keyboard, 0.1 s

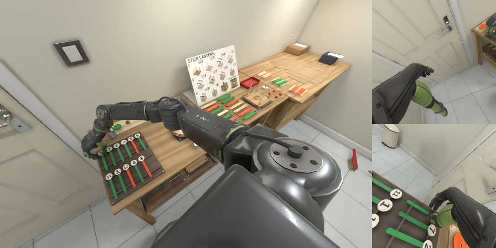R -393 564 320, -4 100 -3, -82 -5 -57, 14, tips 15 32 124, 24 61 125, 6 62 125, -10 40 66, -22 39 60. L -568 261 -174, 0 100 0, 66 0 -75, 96, tips 15 12 123, 21 -106 124, 4 -106 125, -13 -107 122, -28 -104 102. Base. Head -41 48. Camera 605, 0 74 67, 100 0 0

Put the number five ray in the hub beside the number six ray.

R> f6 s1 x1
